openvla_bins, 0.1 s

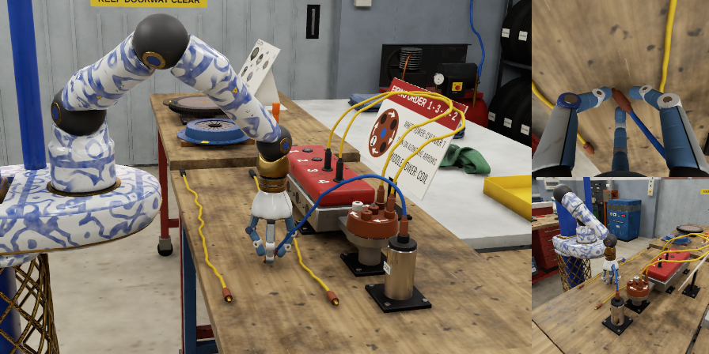R 10 166 1378, -3 95 31, 84 19 -50, 29, tips 0 -23 146, 20 11 147, -19 11 146. Base. Camera 1437, 2 -95 -31

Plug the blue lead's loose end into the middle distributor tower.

128 128 128 128 128 128 42 128 127 130 131 129 130 125 130 130 128 128 128
